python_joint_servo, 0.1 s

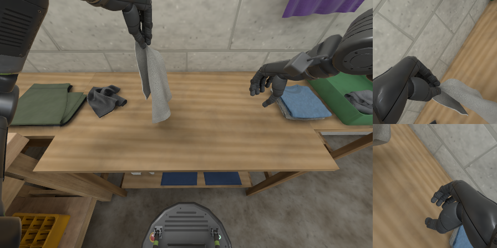R joints 102 66 -71 125 -99 79 -140, 452 -223 983, 0 0 -100, 94 34 0, 36, tips 15 21 125, 21 72 125, 4 72 125, -13 72 121, -27 74 109. L joints 100 35 -50 108 65 -94 33, 527 106 1108, 25 1 -97, -85 47 -22, 1, tips 12 -37 125, 17 -54 126, 2 -52 126, -13 -47 121, -28 -49 109. Torso joints 196. Base. Head 0 46. Camera 144 -1 1270, 59 0 -81, 0 -100 0
right.servo_j([1.779, 1.151, -1.242, 2.175, -1.736, 1.373, -2.446])
right.gripper.move(0.036)
right.move_thumb(0.015, 0.021, 0.125)
right.move_index(0.021, 0.072, 0.125)
right.move_middle(0.004, 0.072, 0.125)
right.move_ring(-0.013, 0.072, 0.121)
right.move_little(-0.027, 0.074, 0.109)
left.servo_j([1.737, 0.603, -0.880, 1.882, 1.137, -1.635, 0.572])
left.gripper.move(0.001)
left.move_thumb(0.012, -0.037, 0.125)
left.move_index(0.017, -0.054, 0.126)
left.move_middle(0.002, -0.052, 0.126)
left.move_ring(-0.013, -0.047, 0.121)
left.move_little(-0.028, -0.049, 0.109)
torso.move(0.196)
base.move(0.000, 0.000, 0.000)
head.move(0.001, 0.799)

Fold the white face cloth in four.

right.move_ring(-0.012, 0.072, 0.121)
left.gripper.move(0.000)
left.move_thumb(0.018, -0.070, 0.111)
left.move_index(0.020, -0.035, 0.118)
left.move_middle(0.005, -0.042, 0.121)
head.move(-0.002, 0.798)
